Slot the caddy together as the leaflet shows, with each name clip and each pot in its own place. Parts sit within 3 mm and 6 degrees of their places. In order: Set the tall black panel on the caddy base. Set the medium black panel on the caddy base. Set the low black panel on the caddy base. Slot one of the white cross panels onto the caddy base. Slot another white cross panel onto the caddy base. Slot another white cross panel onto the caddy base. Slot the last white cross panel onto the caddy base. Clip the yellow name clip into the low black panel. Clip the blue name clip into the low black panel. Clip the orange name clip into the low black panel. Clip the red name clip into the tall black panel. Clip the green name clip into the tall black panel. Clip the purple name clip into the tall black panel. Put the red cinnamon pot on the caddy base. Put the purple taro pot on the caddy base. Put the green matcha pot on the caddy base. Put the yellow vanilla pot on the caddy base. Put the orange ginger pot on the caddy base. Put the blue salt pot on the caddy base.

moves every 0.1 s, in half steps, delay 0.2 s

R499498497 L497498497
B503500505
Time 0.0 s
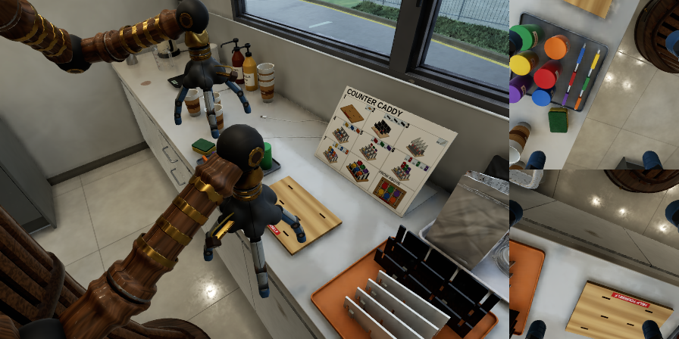C540 R489644350500600500484500599195t500390679i609500679m500609679r391500679e417608282 L458614454500600500516500401195t500610679i610500679m500390679r390500679e358565472

B509499517
B518498532
B527497547
R503502499 L504500500 B533497558
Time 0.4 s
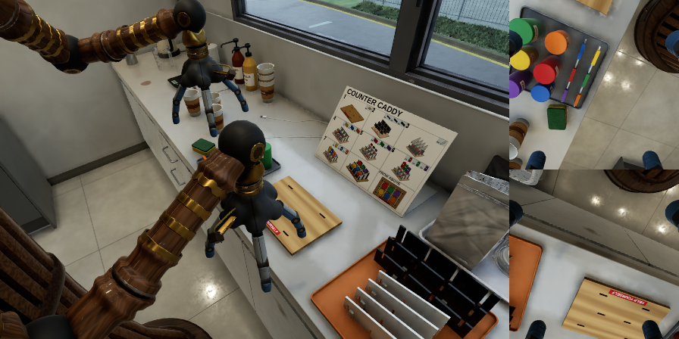C540 R490643354500600500480500598195t500390679i609500679m500609679r391500679e420608283 L455614457500600500520500402195t500610679i610500679m500390679r390500679e356565472

B537498564
B538498567
B536498565
B532498559
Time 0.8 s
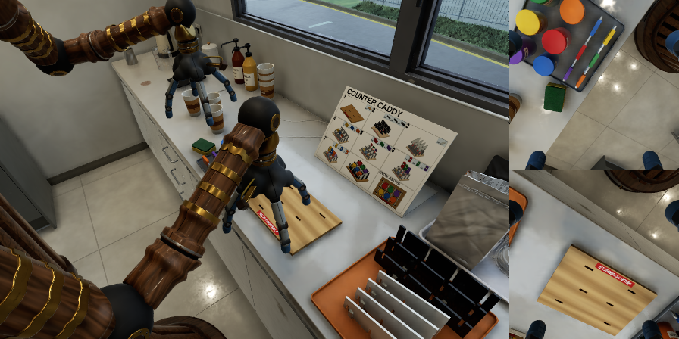C540 R498644378500600500463500593195t500390679i609500679m500609679r391500679e440608294 L445614472500600500537500407195t500610679i610500679m500390679r390500679e345565469

B527498549
B519498535
B510499519
hold
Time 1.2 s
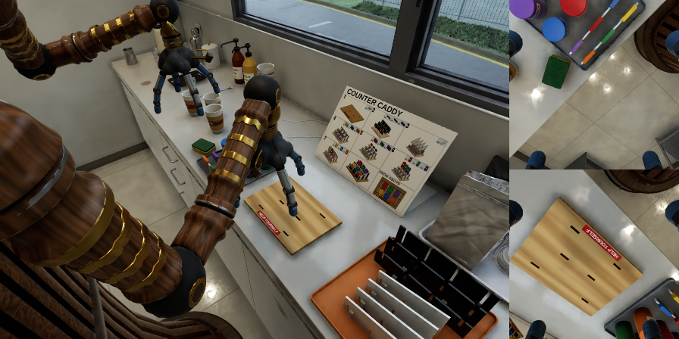C540 R499644401500600499448500585195t500390679i609500679m500609679r391500679e457608309 L432614485500600500552500415195t500610679i610500679m500390679r390500679e332565464

hold
hold
hold
hold
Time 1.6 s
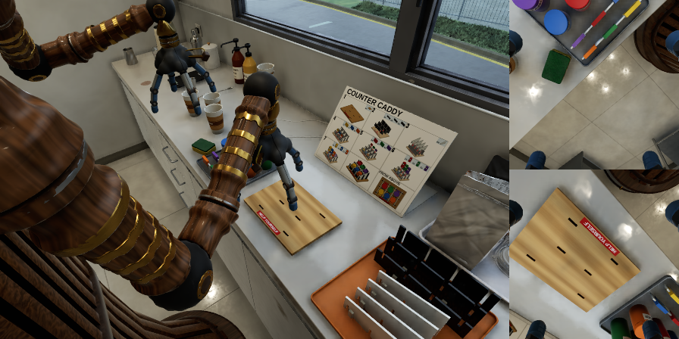C540 R498644403500600500446500584195t500390679i609500679m500609679r391500679e460608312 L429614486500600500554500416195t500610679i610500679m500390679r390500679e330565463

R509502495500502500500t500503500i498500500m500498500r502500500
R516502488500504500500t500508500i492500500m500492500r508500500
R525502483500506500500t500512500i488500500m500488500r512500500
R534502477500508500500t500510500i489500500m500489500r511500500
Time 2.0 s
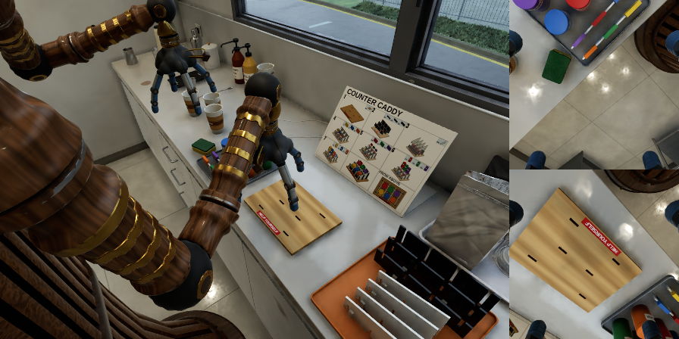C540 R500644402500600499447500585195t500392679i608500679m500608679r392500679e460608312 L430614486500600500554500416195t500610679i610500679m500390679r390500679e330565464

R545506472500510500500t500508500i489500500m500489500r511500500
R554508470501512499500t500505500i489500500m500489500r511500500
R559508467501512499500t500505500i489500500m500489500r511500500
R564508466500512500500t500506500i489500500m500489500r511500500
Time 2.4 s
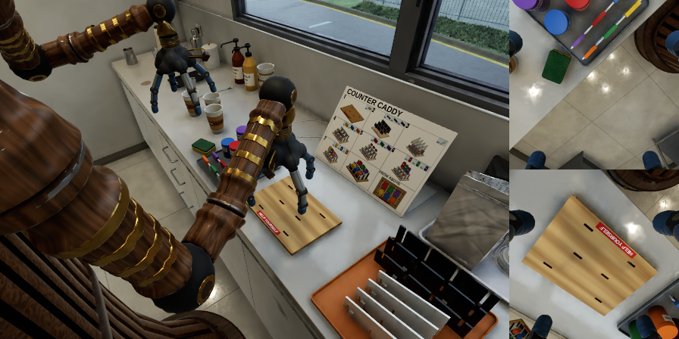C540 R510646397500600500454500589165t500406679i591500679m500591679r409500679e462608311 L430614486500600500554500416195t500610679i610500679m500390679r390500679e330565463

R564508466500514500500t500507500i489500500m500489500r511500500
R562510464500516500500t500508500i489500500m500489500r511500500
R562508464501514499500t500508500i489500500m500489500r511500500
R564508463500514497500t500509500i489500500m500489500r511500500
